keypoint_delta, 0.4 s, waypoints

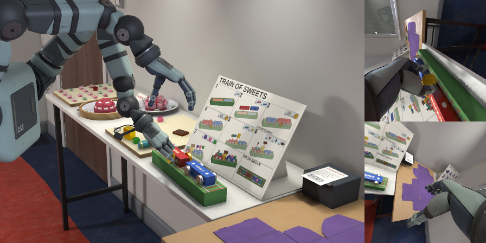R -24 357 1163, 0 100 0, 99 0 -13, 81, tips 13 -10 103, 18 89 104, 3 90 105, -11 90 102. L -36 607 1418, 53 81 27, -45 0 89, 20, tips 13 -17 105, 13 -62 106, 6 -37 57, -8 -35 50. Base. Camera 685, 0 33 95, 100 -1 0

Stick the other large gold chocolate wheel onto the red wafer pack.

R500500500500500500500500500 L505502502506501487492501514t500495499i500504499m500500500r500500500 B500500500
